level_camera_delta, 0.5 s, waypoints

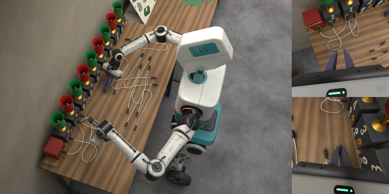R -204 1787 1072, -33 82 -48, -83 0 56, 12. L -206 1626 651, -24 96 14, 51 0 86, 26. Base. Camera 1804, 3 87 50, 100 -3 0

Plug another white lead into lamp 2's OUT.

R527444463501531499488 L500500500 B500500500
